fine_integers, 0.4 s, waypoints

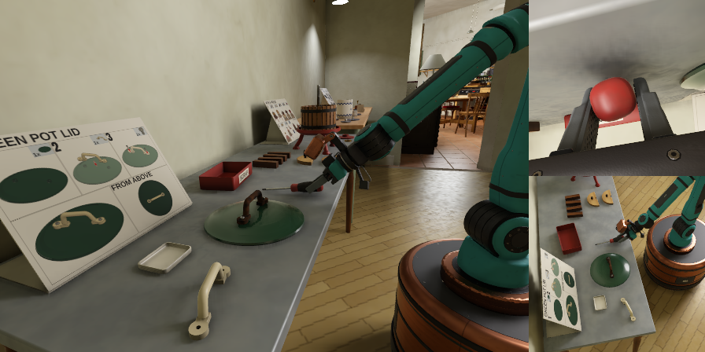R 553 -233 29, 60 -48 -64, 63 78 -1, 32. Camera 924 527 319, -27 -92 -28, -96 29 -5
55255,-23255,2917,7571,21653,-3604,3246

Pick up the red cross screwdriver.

56383,-23354,6512,8618,23362,-3138,9
